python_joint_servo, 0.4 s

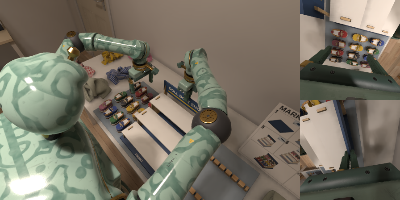R joints 115 1 -106 54 -101 104 -72, 597 -12 230, -1 0 -100, 100 0 -1, 5. L joints 113 44 -99 103 131 -106 1, 505 209 210, 0 0 -100, -100 0 0, 110. Torso joints 263. Base. Camera 145 -281 799, 42 50 -76, 75 -66 -2
right.servo_j([2.005, 0.010, -1.856, 0.935, -1.767, 1.811, -1.258])
right.gripper.move(0.005)
left.servo_j([1.966, 0.770, -1.726, 1.796, 2.295, -1.845, 0.023])
left.gripper.move(0.110)
torso.move(0.263)
base.move(0.000, 0.000, 0.000)

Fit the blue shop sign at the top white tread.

right.servo_j([2.005, 0.012, -1.856, 0.938, -1.767, 1.810, -1.257])
right.gripper.move(0.023)
